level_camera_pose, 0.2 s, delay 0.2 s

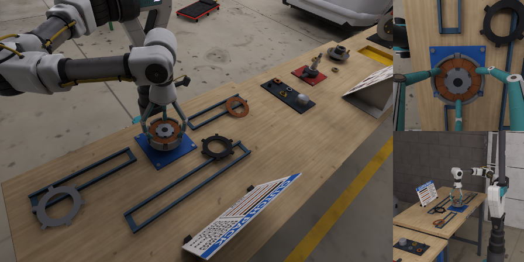R -66 543 465, 0 100 0, 11 0 -99, 91, tips 0 -52 199, 45 25 199, -46 27 199. Base. Camera 621, 6 76 65, 100 -8 0
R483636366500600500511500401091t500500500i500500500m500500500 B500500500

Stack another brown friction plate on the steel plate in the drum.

R484638366500600500511500401076t500519498i473485496m528484496
